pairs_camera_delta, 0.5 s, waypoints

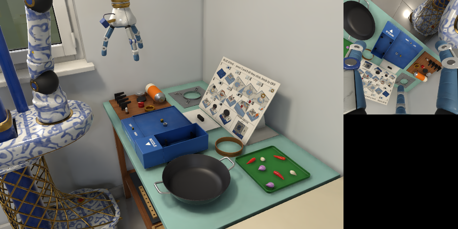R -158 -224 981, 5 87 50, -50 -41 76, 142, tips 0 -82 147, 71 41 147, -71 41 147. Base. Camera 738, -5 -87 -50

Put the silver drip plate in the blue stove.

position x=+2 y=+0 z=+1 rotation rx=+0.0 ry=-0.1 rz=+0.1 | base forward=+75 left=-18 turn_left=-5.8
